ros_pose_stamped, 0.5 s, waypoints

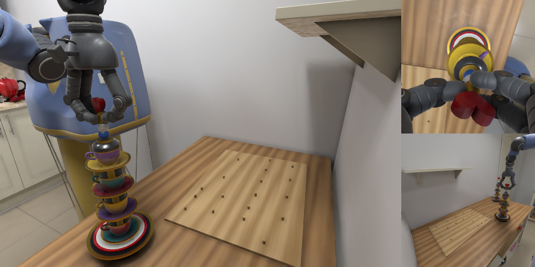R 532 -350 339, -1 1 -100, -98 -19 1, 2, tips 0 -12 158, 15 11 159, -15 12 160. Base. Camera 954 -622 475, -50 79 -35, 85 53 -1
pose: {position: {x: 0.5323, y: -0.3503, z: 0.3386}, orientation: {x: -0.771, y: 0.637, z: 0.006, w: 0.001}}
gripper: {position: 0.0015}
thumb: {thumb_x: 0.0000, thumb_y: -0.0125, thumb_z: 0.1579}
index: {index_x: 0.0152, index_y: 0.0110, index_z: 0.1592}
middle: {middle_x: -0.0152, middle_y: 0.0120, middle_z: 0.1596}
base: {forward: 0.0000, left: 0.0000, turn_left: 0.000}

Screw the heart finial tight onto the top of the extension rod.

pose: {position: {x: 0.5310, y: -0.3529, z: 0.3392}, orientation: {x: -0.389, y: 0.921, z: 0.003, w: 0.002}}
gripper: {position: 0.0000}
thumb: {thumb_x: 0.0000, thumb_y: -0.0019, thumb_z: 0.1514}
index: {index_x: 0.0152, index_y: 0.0024, index_z: 0.1549}
middle: {middle_x: -0.0152, middle_y: 0.0019, middle_z: 0.1546}
base: {forward: 0.0001, left: 0.0001, turn_left: 0.001}
